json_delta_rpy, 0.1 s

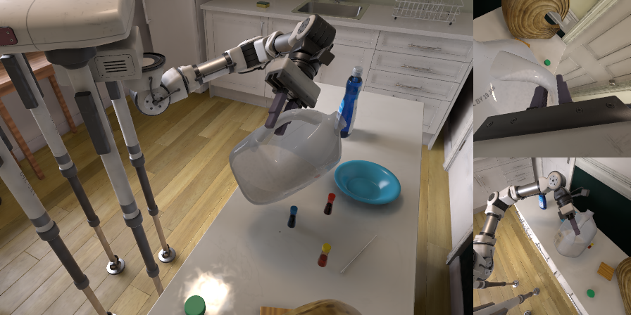R 511 -396 291, -56 -61 -56, -73 4 68, 18. Camera 335 -873 623, 15 76 -63, 98 -21 -1

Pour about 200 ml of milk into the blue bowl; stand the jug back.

{"arm": {"position": {"x": 11.9, "y": 4.7, "z": -3.0}, "rotation": {"roll": 1.5, "pitch": 3.5, "yaw": 1.3}, "grip": 0.00}}
